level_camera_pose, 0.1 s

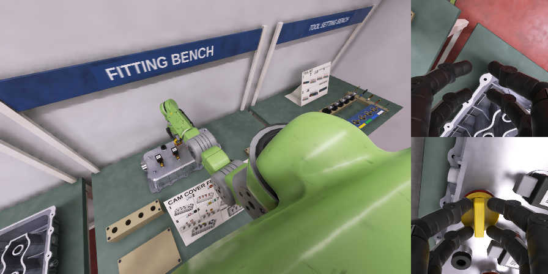R -182 706 545, 0 100 0, 75 0 -66, 16, tips 19 -15 147, 18 17 147, -18 15 147, -18 -15 147. L -460 647 -283, 0 100 0, -46 0 -89, 16, tips 18 16 147, 18 -16 147, -18 -16 147, -18 17 147. Base. Head -38 52. Camera 814, 0 78 62, 100 0 0
R455676386500600500575500434016t500500500i500500500m500500500r500500500 L385662179500600500454500411016t500500500i500500500m500500500r500500500 B500500500 E500500

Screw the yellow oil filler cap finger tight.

R455676386500600500575500434000t500506500i500494500m500494500r500506500 L385662179500600500453500411017
